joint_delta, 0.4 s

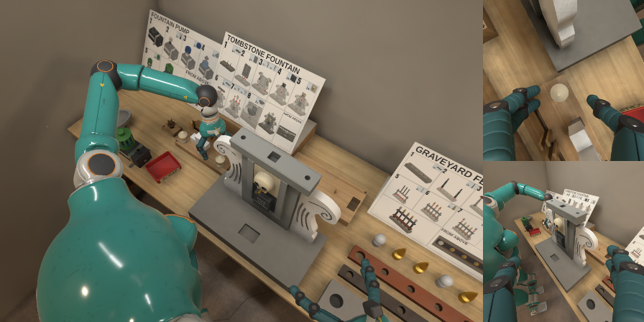R joints 115 129 -82 118 164 -69 31, 331 -296 429, 28 84 -47, 95 -32 0, 126, tips 0 -75 145, 12 74 147, -12 74 147. L joints 81 87 -73 112 -73 70 -153, 415 281 109, -6 -26 -96, -98 22 0, 71, tips 0 44 145, 12 -43 147, -12 -44 147. Torso joints 458. Base. Camera 107 -317 1063, 31 45 -83, 82 -57 0

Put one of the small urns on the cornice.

R500500500500500500500500t500500500i500499499m500500500 L490483495485488490497489t500495500i500505500m500505500
